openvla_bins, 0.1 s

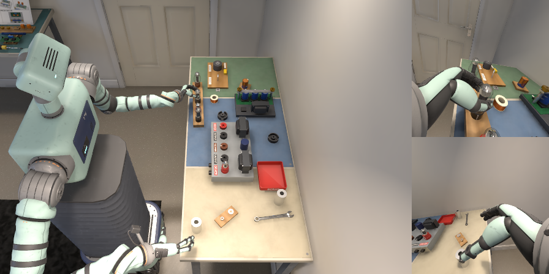R -92 317 1004, 28 -27 92, 94 28 -20, 81, tips 13 -10 103, 18 89 104, 3 90 105. L -46 -234 1635, 85 19 49, 17 79 -59, 31, tips 13 -17 105, 18 -59 106, 3 -61 105. Base. Camera 1262, 0 -60 -80

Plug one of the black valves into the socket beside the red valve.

128 128 128 128 128 128 255 128 128 128 128 128 128 128 128 128 128 128 128 128 128 128 72 128 127 128 128 128 128 128 129 128 128 128 128
